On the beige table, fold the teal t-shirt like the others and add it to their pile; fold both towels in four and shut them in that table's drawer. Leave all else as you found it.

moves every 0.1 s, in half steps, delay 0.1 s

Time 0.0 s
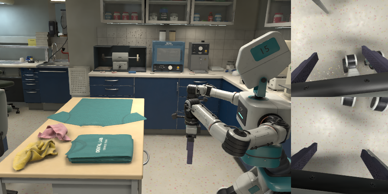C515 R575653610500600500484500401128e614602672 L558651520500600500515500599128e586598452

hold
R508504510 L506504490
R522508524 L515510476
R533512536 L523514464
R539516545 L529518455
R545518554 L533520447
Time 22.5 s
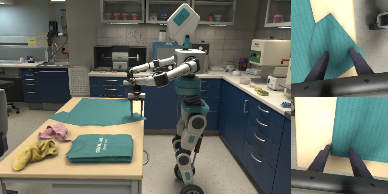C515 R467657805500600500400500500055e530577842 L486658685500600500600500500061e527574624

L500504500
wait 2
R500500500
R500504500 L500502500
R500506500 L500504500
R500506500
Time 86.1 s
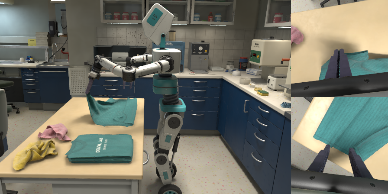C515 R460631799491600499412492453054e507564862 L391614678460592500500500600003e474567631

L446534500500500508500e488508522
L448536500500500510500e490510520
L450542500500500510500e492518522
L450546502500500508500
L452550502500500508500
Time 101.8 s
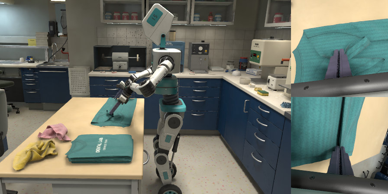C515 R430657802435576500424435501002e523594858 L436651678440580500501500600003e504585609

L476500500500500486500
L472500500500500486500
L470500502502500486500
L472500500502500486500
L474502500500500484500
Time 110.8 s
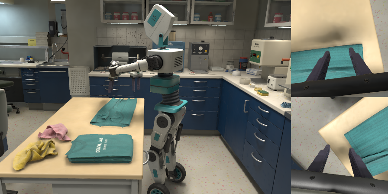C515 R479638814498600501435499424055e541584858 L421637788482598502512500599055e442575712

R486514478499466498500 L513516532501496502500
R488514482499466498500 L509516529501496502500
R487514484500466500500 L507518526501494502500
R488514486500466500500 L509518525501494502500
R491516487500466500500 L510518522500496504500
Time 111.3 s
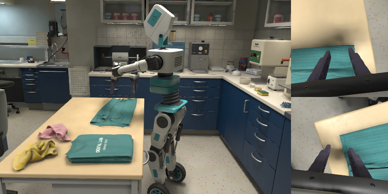C515 R476642809500600500463500407052e535584855 L424641796480598501508500600052e447577720

R492518489500472500500 L508520519
R493522488500480500500 L508522519
R493526488500484500500 L507524517
R493528490500484500500 L507528517
R494530492500484500500 L508530516502500499500
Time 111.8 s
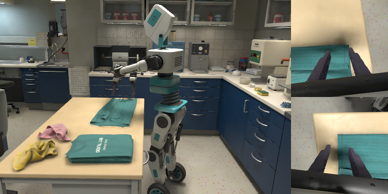C515 R473648805500600500487500401052e532586852 L426648802479598501506500600052e452579727

R494532494500484500500 L507530512
R497536495500484500500 L506532511500500500500
R497534495500484500500 L504532507e512506510
R498520496 L503520505
R499506498
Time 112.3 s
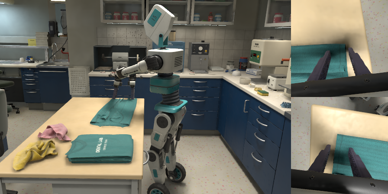C515 R473657804501600500501500400052e531589850 L428656804479598501506500600052e455581730

hold
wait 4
R500498500
hold
hold
R500500500500498500500
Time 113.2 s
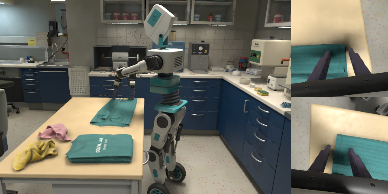C515 R472657804500600500500500400052e531589850 L428656805479598501506500600052e455581730

hold
R500502500498500501500 L500502500
R501506497496500502500 L501506497497498499500
R502510495496500500500 L501508497496498500500
R502510492494500501500 L501508497494500501500
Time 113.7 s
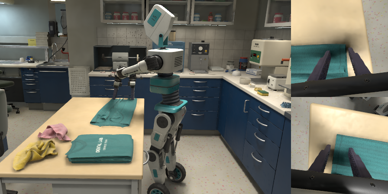C515 R473657804500600498501498400052e532589850 L428657804479598500505501600052e456582731

R501508493 L501506497496500500500
hold
hold
hold
L500502500
R500504500 L500504500
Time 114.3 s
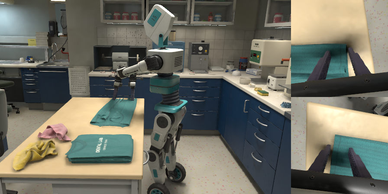C515 R473659803499600496501496400052e533590850 L428658804479598497505504600052e457581733

R500506500 L500504500
R500506500 L500504500
R500506500
L500502500
R500504500 L500504500
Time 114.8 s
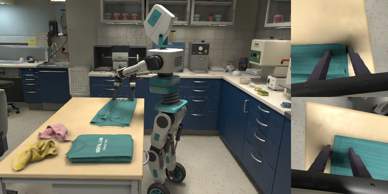C515 R473660803499600496501496400052e533590850 L428659804479598497505504600052e458582733

hold
R502504499499500498495 L500504500500500500495
R501506497 L501504497
R500506496500500500490 L500504496500500500490
R502504495 L499504494
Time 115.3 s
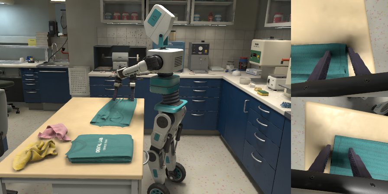C515 R473660802500600495501495400046e533591850 L428659804479598497505504600052e458582733

R502506499502500499494 L499504494500500500486
R501506497 L500504496
R501506497502500499495 L500504496500500500493
R503506496 L500506496
R503506496500500500495 L500508496500498500496
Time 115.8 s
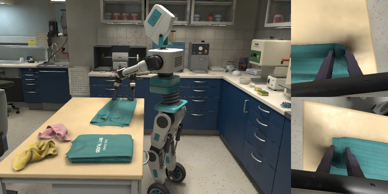C515 R473660801500600496501496400032e533591850 L428659802479598497506504600031e457583731

L499506494
R501506497502500499495 L500508496499500498495
R502506495 L499508494
R501508497502500499495 L500508496502500499494
R501508497 L501508493
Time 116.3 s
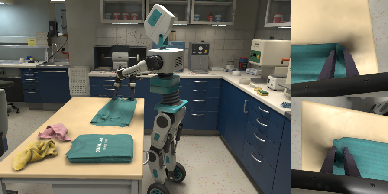C515 R473660800499600496501496400018e532591849 L428659801479598497505505600018e456583731

R501506497500500500495 L499508494500500500496
R502508495 L499508494
R502508495499500498493 L501508493499500498493
R501506493499500498493 L499508489499500498493
R502506495 L500508491
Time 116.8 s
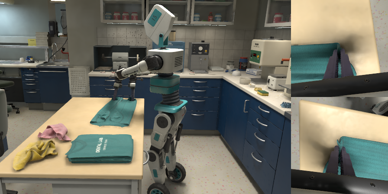C515 R473660799499600495502495400006e532591849 L428659800479598497506504600007e455583729

L499508494500498500500
R501508497
hold
hold
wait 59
Le496492500
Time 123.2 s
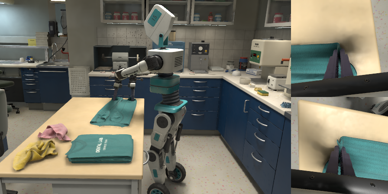C515 R473660798499600495501495400006e531591848 L428659799479598498505504600007e454584728

Le491478500
Le490470503
Le491468505
Le492468506
R502506499 Le495470507
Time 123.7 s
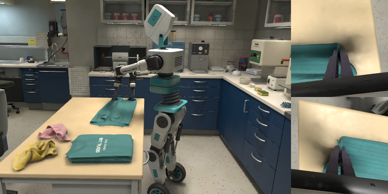C515 R473660798499600495501495400006e531591848 L428659799479598498505504600007e452577728

R501502502502500499500 L490504498500498500500
R502496504504500498500 L482498500502496499500
R501492506504500500500 L478494505503494501500
R498490510504500500500 L478492510504494503500
R500490513504500500500 L480492513504494503500
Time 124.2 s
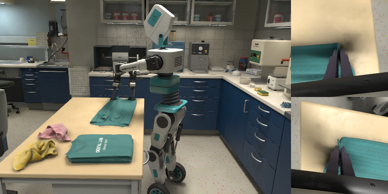C515 R473658799500600498501498400006e531590849 L424658800478598498501502600007e452573730

R499490514504500500500 L482492514503496501500
R498494522509502500500 L486496521507498501500
R495496530513502500500 L486498528513502502500
R493498538513500500500 L487498539514504501500
R491498546513500500500 L487496548514504501500
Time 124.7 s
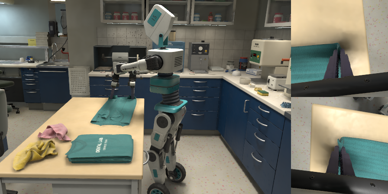C515 R472657805500600506501506400005e530588849 L420657806477597505500495600007e454573732

R491498555515500499500 L491498555514504501500
R491498555516500500500 L492500557516504500500
R491500550516500500500 L494498553517502502500
R490498549516500500500 L495498546515502503500
R492496536514500501500 L495498537514504501500
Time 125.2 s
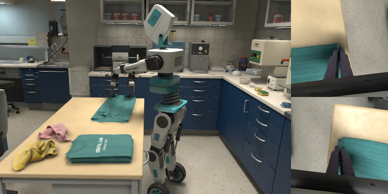C515 R470656819500598520501520402005e529585851 L418656820477595519503481598007e461575739

R494496523513500500500 L497496524514504501500
R498488508506500499500 L498488510506502499500
R500478496497500499500 L498478496496498497500
R502464487491500500500 L501462488491498496500
R501452481491500500500 L501450481491498496500
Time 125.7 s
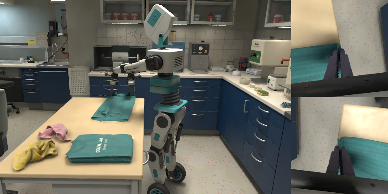C515 R469652823501597525501525403005e528583851 L418652824478595523504477597007e461574740

R499444473491500500500 L499444473493498495500e471462484
R498440471491500500500 L500440470491498496500e472458486
R500442470491500500500e487466505 L500442470491498496500
R502448470490500498500e487464505 L502448470490498494500
R501452468490500498500e487466500 L500452466491498496500
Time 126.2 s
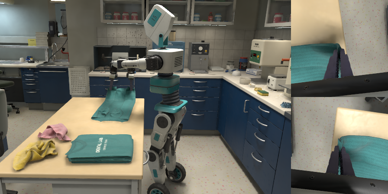C515 R469637815500599516501516401005e526576852 L417637817482597515502485599006e455564736

R501458468493500499500e486466499 L500458466492500498500
R499460464493500499500e484470495 L500462466494500497500
R500462462493500499500e483470493 L501464463494498497500
R499464460493500499500e483464493 L500464457492498498500
R500466457493500499500e481470490 L499464455492498498500
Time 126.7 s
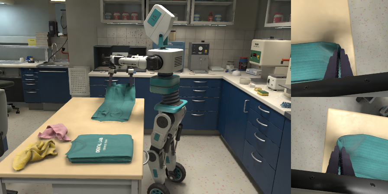C515 R469625805500600509501509400005e522567852 L417625807484598508500492600006e449557730

R500468453493500499500 L498466454492498498500
R500468453491500500500 L500470453492500498500
R500472453491500500500 L501472452492500498500
R499474451493500499500e480480484 L500474450492498498500
R499476448495500498500e474468477 L499478448
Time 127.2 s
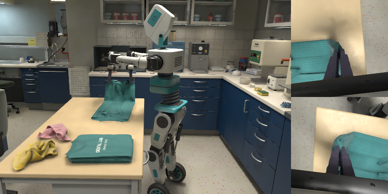C515 R469616791500600501501501400005e516560847 L417616792486599500499500600006e443551718

R499478448e472470474 L499478448
R500480445 L500478445
R499480444 L498480442
R497480440 L497480440
R499482439 L499482439e487486446
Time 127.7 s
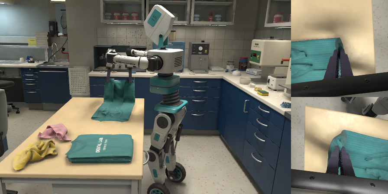C515 R468610776501600500501500400005e507555838 L417610777486599500499500600006e437549702

R501484438 L501484438e489488442
R501486438 L501486438e492492443
R499490439 L500492441e495496444
R498494442 L498494442
R499498444 L499498444
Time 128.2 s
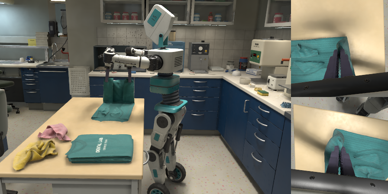C515 R468607759501600500501500400005e500551825 L417607760486599500499500600006e435547686

R499500444 L501502443
R500502445 L500504445
R500506445 L499504446
R500508445 L500506445
R501510447 L500510445
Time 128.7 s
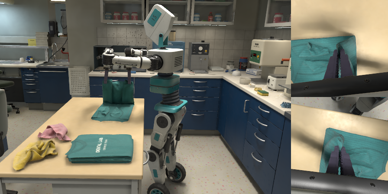C515 R468608745501600500501500400005e496551815 L417608746486599500499500600006e436548674

R499512448 L499514448
R499514451 L500514453
R499510469 L502508470
L501502488
L500500500497500499500
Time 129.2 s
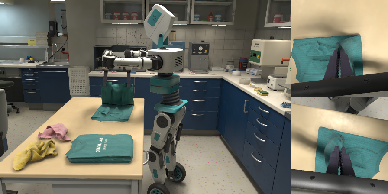C515 R468610733501600501501501400005e493552804 L417610735486599500499500600006e439551661

R501500502
hold
hold
hold
hold
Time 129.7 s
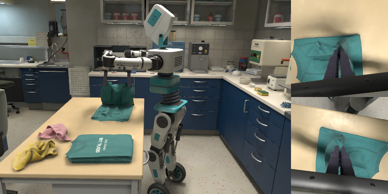C515 R468610734501600500501500400005e493552804 L417610735486599499499501600006e439550662

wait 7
L501500502
B500500501
L499500503 B500500503
R499500503 B500500504
L500500504500502500500 B500500505
R500500504500502500500 L501500506 B500500506
R501500506 L500500509500502500500 B500500508
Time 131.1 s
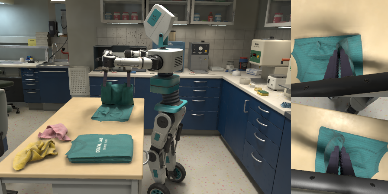C515 R468610733501600500502500400005e492552804 L417610734486599499498501600006e439550661

R501500506500502500500 L499500512e498494505 B500500509
R500500509500504500500 L500500513502502499500e497492513 B500500510
R501500511500504500500 L501500515500504500500 B500500511
R501498511500504500500 L500500518500504500500 B500500512
R499498512500504500500 L499500521500504500500 B500500513
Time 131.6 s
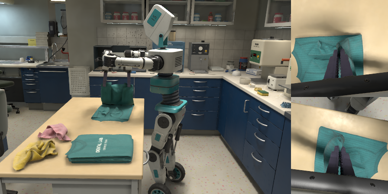C515 R468611732501600500503500400005e490552803 L417611733487599499497501600006e441549660

R500500513500504500500 L499500522500506500500 B500500514
R500500515500506500500 L500500524500506500500 B500500515
R501500517500506500500 L500500526500506500500 B500500516
R501500517500506500500 L501500528500506500500 B500500517
R501500517500506500500 L501500530501506502500 B500500518
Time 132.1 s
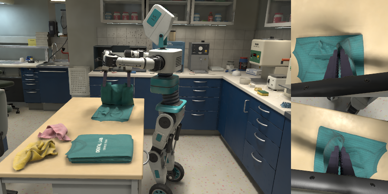C515 R468610732500600500503500400005e486552804 L417610731487599499497501600006e443549659

R501500519500506500500 L501500530501506502500 B500500519
R501500519500506500500 L499500532500506500500 B500500520
R499500522500508500500 L500500534500506500500 B500500521
R500500523500508500500 L502500535500508500500 B500500521
R499500523500508500500 L502500537500508500500 B500500521
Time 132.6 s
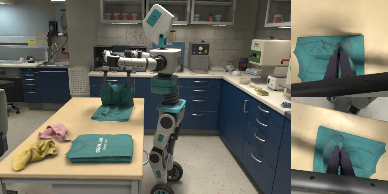C515 R468610731500600500504500400005e482552804 L417610730486599498495501600006e447549659

R501500523500508500500 L500500540502508499500 B500500522
R501500525500508500500 L499500540502508499500 B500500523
R500500525500508500500 L500500539500510500500e493494535 B500500523
R500500525500508500500 L500498541500510500500e494490534 B500500524
R500500527500510500500 L500498543500508500500 B500500524
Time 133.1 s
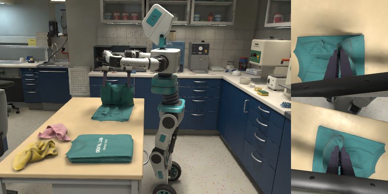C515 R468610730500600500505500400005e476553804 L417611729487599499495500600006e451549659

R500498527502510500500 L499500543500508502500 B500500524
R499498527502510500500 L500500545500510502500 B500500524
R501500528500508500500 L502500544500510500500 B500500524
R500500528500508498500 L501500544500510500500 B500500524
R500500528500510498500 L500500544500510500500 B500500525
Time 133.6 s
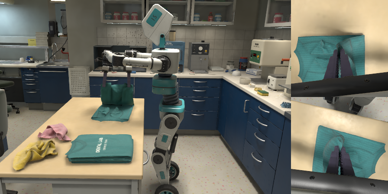C515 R468610730500600501506501400005e471553804 L417610729486599499495501600006e455549661

R499500526500510500500 L499500544500510500500 B500500525
R500500526500510500500 L498500544500508500500 B500500524
R500500528500510500500 L499500546500508500500 B500500524
R500500530500510500500 L501500546500510502500 B500500524
R499500528500510500500 L500500544502510502500 B500500523
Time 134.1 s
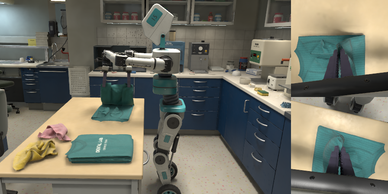C515 R468610730500600500506500400005e464553804 L417610728487599498494501600006e461549663

R501500526500508500500 L499500544502510500500e497492538 B500500523
R500500526500508500500 L500500542500508500500e496492542 B500500523
R500500526500508500500 L499498542500508500500 B500500522
R499500526500510500500 L499500542500510500500 B500500521
R499500526502510500500 L500500542500510500500 B500500521
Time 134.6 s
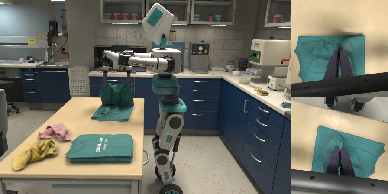C515 R468610730500600500506500400005e460554803 L417610728487599499494500600006e465548666

R500500524502508500500 L501500540500508502500 B500500520
R500500524500508500500 L501500538500508502500 B500500519
R500500524500508500500 L498500536500508500500 B500500519
R500500522500508500500 L498500536500508500500 B500500518
R499500520500506500500 L500500534500506500500 B500500517
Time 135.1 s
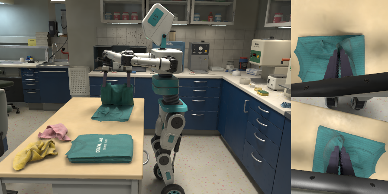C515 R468610730500600500505500400005e455554803 L417610729486599498495501600006e470549669

R501500520500506500500 L501500535500506500500 B500500516
R501500520500506500500 L501500533500506500500 B500500515
R499500520500506498500 L499498528502506500500 B500500514
R499500518500506498500 L499498526502506500500 B500500513
R501500516500506500500 L499500526500506500500 B500500512
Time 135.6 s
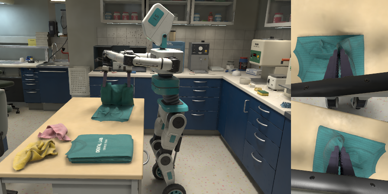C515 R468610731500600500505500400005e452554803 L417610730487599499495500600006e474549673

R501500515500506500500 L501500527500506500500 B500500511
R499500514500506500500 L501500523500506502500 B500500509
R499500512 L500500518 B500500508
R500500510500504500500 L500500518500504500500 B500500507
R500500510 L498500516 B500500506
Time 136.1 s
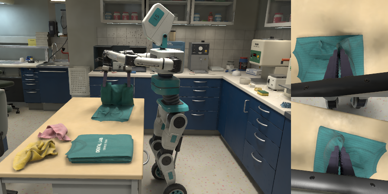C515 R468610731500600500504500400005e450555803 L417610731486599499496500600006e476549675

R500500508500502500500 L499500512500502500500 B500500505
R501500506500502500500 L500500510500502500500e502492511 B500500504
R501498506 L500500508500502500500
R501500504500502500500 L500500508
R501500504 L500500506500502500500
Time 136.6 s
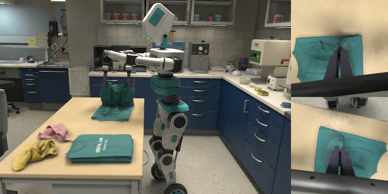C515 R468610732500600500503500400005e449554804 L417610732486599499497500600006e477548678

L501500504
hold
R500500500 L500500502
hold
hold
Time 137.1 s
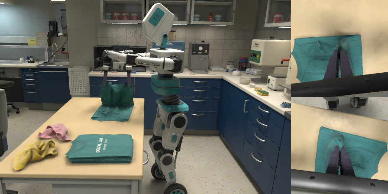C515 R468610733501600500502500400005e449555804 L417610733486599500498500600006e478549679

hold
R498494485 L500494485
R496488468500502500500 L497486472500502500500
R496486460 L494486466
R495488462 L496490466
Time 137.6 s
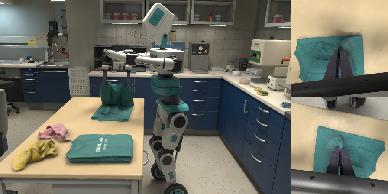C515 R468609728501600500502500400005e449554801 L416609729486599500499500600006e477548676

R495492464500502502500 L498492467500502500500
R495494462 L497494464
R496496460498502500500 L495496464
R496498460498502500500 L497498464
R495500462 L497500464500502500500
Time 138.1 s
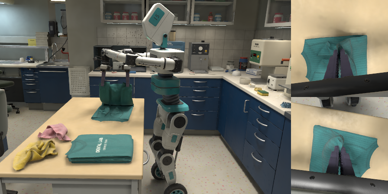C515 R466607718500600500500500400005e448552790 L415607720486599500500500600006e477547668

R495500462500502502500 L495502462
R494504459 L496506460
R494510457502500500500 L496510460502502499500
R495518455 L496516460504502499500e505504462
R495526453502500500500 L496524458
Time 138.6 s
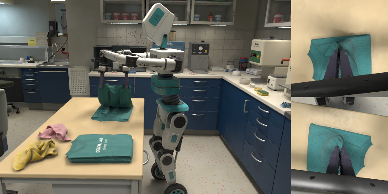C515 R465608706500600502499502400005e448552779 L414609709486599502501499600006e478549658

R495532455504500501500 L495532455502500500500
R494534457 L494536457504500501500
R494536459502500500500 L496536460
R495536462 L495536462502500499500
R496538466500500500500 L496538466
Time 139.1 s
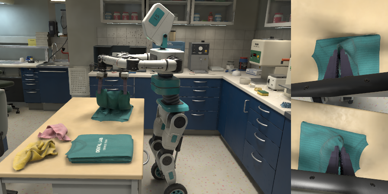C515 R463619693500600505499505400005e451556764 L413619696486599505501495600006e481555646

R496540468500500500500 L496540468
R496544468 L497544470500500502500
R497546470 L497546472
R497546472 L496548474
R496546474 L496548476
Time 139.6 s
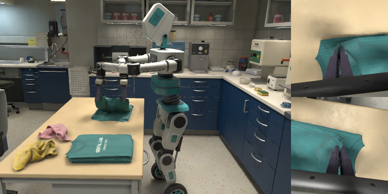C515 R462631685500600506499506400005e454562756 L412631688486599505501495600006e482562642

R498546477 L497546479e506516491
R497544481 L497544481
R496540483 L496540483
R498538483 L498538485
R498536485 L498536485
